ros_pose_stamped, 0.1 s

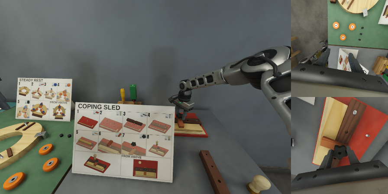R 524 -382 82, -1 0 -100, 97 24 -1, 42. L 449 320 324, 0 0 -100, 87 -49 0, 58. Base. Head -17 29. Camera 126 -27 485, 84 -26 -48, -30 -96 0
right_pose: {position: {x: 0.5236, y: -0.3822, z: 0.0816}, orientation: {x: -0.618, y: -0.786, z: 0.003, w: 0.001}}
right_gripper: {position: 0.0421}
left_pose: {position: {x: 0.4487, y: 0.3198, z: 0.3242}, orientation: {x: -0.865, y: -0.503, z: 0.000, w: 0.002}}
left_gripper: {position: 0.0579}
base: {forward: 0.0000, left: 0.0000, turn_left: 0.000}
head: {pan: -0.300, tilt: 0.504}

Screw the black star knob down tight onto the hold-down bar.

right_pose: {position: {x: 0.5250, y: -0.3816, z: 0.0816}, orientation: {x: -0.784, y: -0.620, z: 0.001, w: -0.002}}
right_gripper: {position: 0.0322}
left_pose: {position: {x: 0.4492, y: 0.3199, z: 0.3240}, orientation: {x: -0.865, y: -0.502, z: 0.000, w: 0.002}}
base: {forward: 0.0001, left: 0.0000, turn_left: 0.000}
head: {pan: -0.298, tilt: 0.504}
